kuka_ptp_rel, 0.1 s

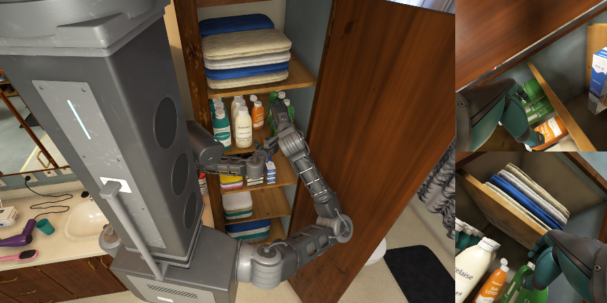R joints 65 48 -23 118 42 -61 32, 593 -221 215, 79 24 -57, 54 16 82, 42, tips 15 18 125, 21 75 126, 4 75 126, -12 76 122. L joints 98 -7 -91 80 12 -72 3, 622 -193 49, 92 38 -10, -38 92 0, 48, tips 15 -4 124, 15 -90 126, 6 -44 74, -10 -40 66. Torso joints 667. Base. Camera -295 -248 824, 71 19 -68, 20 -98 -6

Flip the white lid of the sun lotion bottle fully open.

R: PTP_REL {A1 -0.06, A2 0.02, A3 0.01, A4 0.03, A5 -0.02, A6 0.03, A7 0.01}
R: GRIP(42.3)
L: PTP_REL {A1 0.15, A2 -0.36, A3 0.00, A4 0.98, A5 0.05, A6 -1.18, A7 0.34}
L: GRIP(48.6)
